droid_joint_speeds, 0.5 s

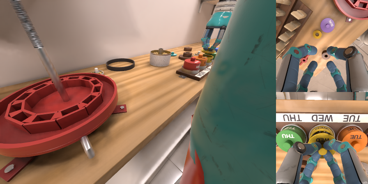R joints 40 138 -85 111 125 -51 -62, 155 -652 85, 0 1 -100, 84 55 0, 9, tips 0 -11 122, 13 0 122, 0 12 123, -10 0 122. L joints 100 44 -70 108 -74 92 -23, 382 83 190, 0 0 -100, -33 -94 0, 30, tips 0 21 123, 21 0 123, 0 -22 123, -22 0 123. Torso joints 422. Base. Head -54 34. Camera 129 -71 172, 49 -66 -56, -80 -59 0

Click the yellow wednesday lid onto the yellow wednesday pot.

[-0.02, -0.07, -0.05, 0.00, -0.03, 0.09, 0.02, 1.00, 0.002, -0.001, 0.002, 0.000, 0.000, 0.000, 0.000, 0.000, 0.000, 0.000, 0.000, 0.000, 0.00, 0.00, 0.00, 0.00, 0.00, 0.00, 0.00, 0.77, 0.000, 0.000, 0.000, 0.000, 0.000, 0.000, 0.000, 0.000, 0.000, 0.000, 0.000, 0.000, 0.000, 0.000, 0.000, 0.000, 0.00, 0.00]
